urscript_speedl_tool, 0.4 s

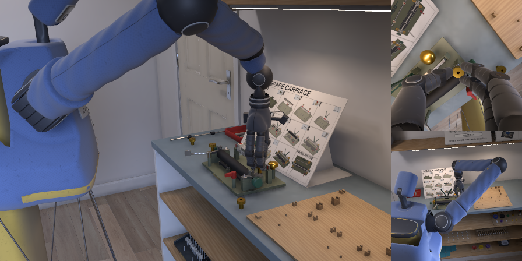R 174 502 1245, 0 100 1, -43 1 -90, 13, tips 0 -19 176, 15 17 177, -15 17 177. Base. Camera 597, -1 30 95, 100 5 0

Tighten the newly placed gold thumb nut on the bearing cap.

speedl(in_tool([0.006, 0.000, 0.001, 0.01, 0.00, 1.86]), a=5)
rq_move(254)
set_thumb([0.000, 0.000, 0.000])
set_index([0.000, 0.000, 0.000])
set_middle([0.000, 0.000, 0.000])
set_base([0.000, 0.000, 0.000])
